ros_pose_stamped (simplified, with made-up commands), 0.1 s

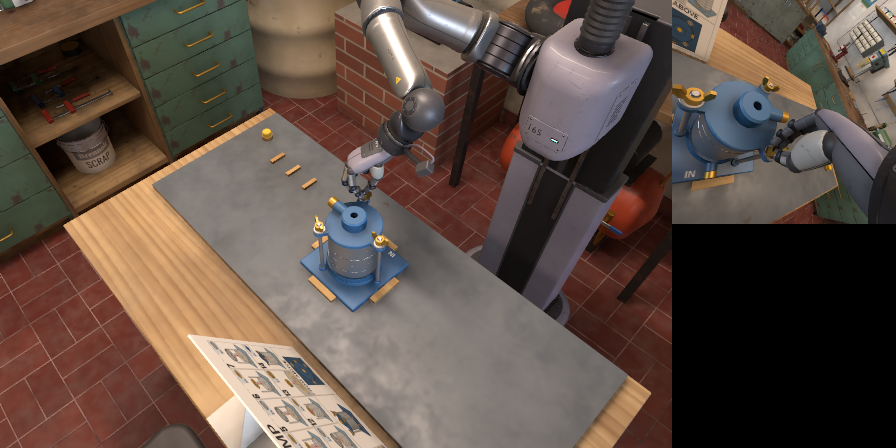R 470 -161 1038, 0 2 -100, 75 -66 -1, 2, tips 7 33 103, 19 45 105, 6 51 105, -8 35 49. Base. Camera 937 292 1755, -41 -47 -78, -73 68 -3
pose: {position: {x: 0.4698, y: -0.1608, z: 1.0375}, orientation: {x: -0.912, y: -0.411, z: -0.002, w: 0.008}}
gripper: {position: 0.0021}
thumb: {thumb_x: 0.0067, thumb_y: 0.0332, thumb_z: 0.1028}
index: {index_x: 0.0193, index_y: 0.0449, index_z: 0.1045}
middle: {middle_x: 0.0057, middle_y: 0.0509, middle_z: 0.1052}
ring: {ring_x: -0.0081, ring_y: 0.0351, ring_z: 0.0489}
base: {forward: 0.0000, left: 0.0000, turn_left: 0.000}

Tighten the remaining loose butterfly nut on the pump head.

pose: {position: {x: 0.4705, y: -0.1619, z: 1.0359}, orientation: {x: -0.974, y: -0.225, z: -0.003, w: -0.002}}
gripper: {position: 0.0000}
thumb: {thumb_x: 0.0127, thumb_y: 0.0332, thumb_z: 0.1028}
index: {index_x: 0.0192, index_y: 0.0459, index_z: 0.1045}
middle: {middle_x: 0.0047, middle_y: 0.0479, middle_z: 0.1042}
ring: {ring_x: -0.0091, ring_y: 0.0351, ring_z: 0.0489}
base: {forward: 0.0001, left: 0.0001, turn_left: 0.000}
